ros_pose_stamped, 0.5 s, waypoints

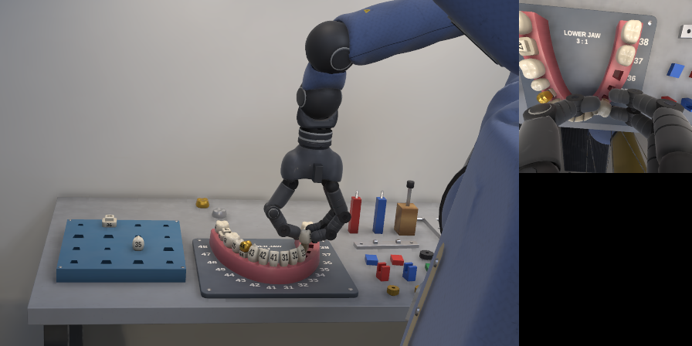R 403 -574 874, 1 0 -100, -89 -46 -1, 12, tips 0 -19 159, 15 14 159, -15 17 161. Base. Camera 94 777 1420, 27 -92 -30, -95 -31 7
pose: {position: {x: 0.4029, y: -0.5739, z: 0.8738}, orientation: {x: -0.855, y: 0.519, z: -0.004, w: 0.004}}
gripper: {position: 0.0124}
thumb: {thumb_x: 0.0000, thumb_y: -0.0194, thumb_z: 0.1587}
index: {index_x: 0.0152, index_y: 0.0140, index_z: 0.1594}
middle: {middle_x: -0.0152, middle_y: 0.0170, middle_z: 0.1608}
base: {forward: 0.0000, left: 0.0000, turn_left: 0.000}

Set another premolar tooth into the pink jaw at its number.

pose: {position: {x: 0.4027, y: -0.5734, z: 0.8717}, orientation: {x: -0.855, y: 0.519, z: -0.005, w: 0.001}}
gripper: {position: 0.0000}
thumb: {thumb_x: 0.0000, thumb_y: -0.0174, thumb_z: 0.1575}
index: {index_x: 0.0152, index_y: 0.0143, index_z: 0.1595}
middle: {middle_x: -0.0152, middle_y: 0.0131, middle_z: 0.1594}
